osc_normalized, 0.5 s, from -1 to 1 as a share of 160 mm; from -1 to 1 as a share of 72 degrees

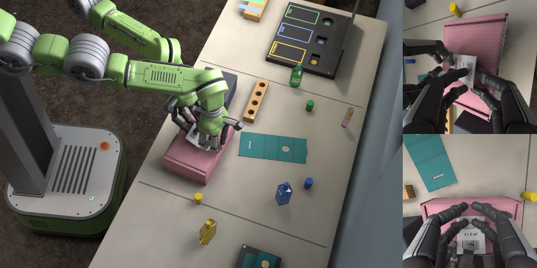R 647 -201 881, 8 -3 -100, -34 -94 0, 5, tips 18 -11 146, 18 11 147, -18 11 146, -18 -10 146. L 583 -158 888, 35 -31 -88, -87 24 -42, 8, tips 19 14 146, 18 -10 146, -18 -11 146, -18 10 146. Base. Camera 688 -974 2094, -6 55 -83, 99 11 0

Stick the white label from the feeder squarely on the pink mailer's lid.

[0.002, 0.000, -0.002, 0.000, 0.000, 0.000, 0.91, 0.000, 0.000, 0.000, 0.000, 0.000, 0.000, 0.000, 0.006, 0.004, 0.000, 0.000, 0.000, -0.025, 0.010, -0.008, 0.017, 0.067, -0.014, 0.75, -0.001, 0.008, 0.004, 0.000, 0.000, 0.000, 0.000, 0.000, 0.000, 0.000, 0.000, 0.000, 0.000, 0.000, 0.000]
